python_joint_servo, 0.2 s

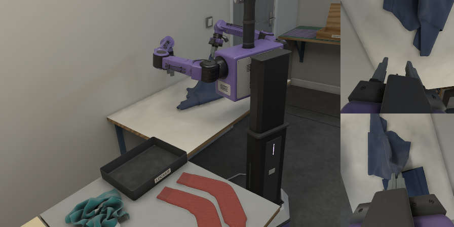R joints 89 36 104 69 -36 -112 -29, 600 -157 245, -8 42 -91, 98 18 0, 4. L joints 100 35 83 75 -46 -110 -21, 598 200 202, -1 0 -100, -99 11 1, 50. Torso joints 752. Base. Camera -1136 1072 900, 80 -39 -46, -48 -87 -10
right.servo_j([1.552, 0.626, 1.808, 1.197, -0.627, -1.953, -0.505])
right.gripper.move(0.004)
left.servo_j([1.738, 0.615, 1.440, 1.307, -0.805, -1.921, -0.373])
left.gripper.move(0.050)
torso.move(0.752)
base.move(0.000, 0.000, 0.000)

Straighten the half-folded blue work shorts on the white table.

right.servo_j([1.563, 0.560, 1.793, 1.183, -0.623, -1.945, -0.510])
right.gripper.move(0.000)
left.servo_j([1.740, 0.635, 1.439, 1.332, -0.815, -1.910, -0.366])
base.move(0.007, 0.000, -0.028)
